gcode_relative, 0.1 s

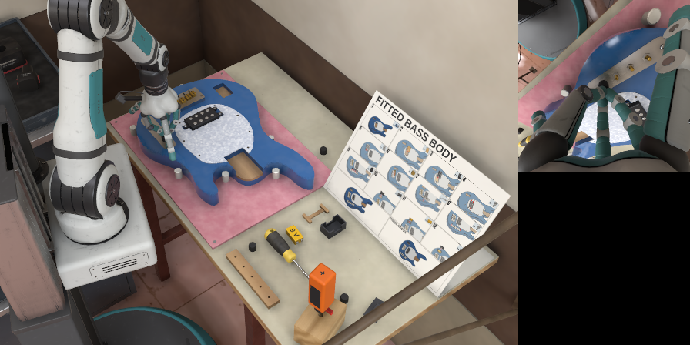R 282 355 83, 0 0 -100, 96 28 0, 0, tips 0 -4 146, 110 -36 132, 6 5 148, -6 5 148, -110 -36 132. Base. Camera 119 -972 1354, 21 64 -74, 94 -33 -2

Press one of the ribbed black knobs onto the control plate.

G91 G1 X-0.1 Y-0.1 Z-3.3
M100 (thumb) 0.0 -6.7 4.3
M100 (index) -2.8 0.8 2.8
M100 (middle) 3.8 6.0 4.3
M100 (ring) -4.0 5.1 4.1
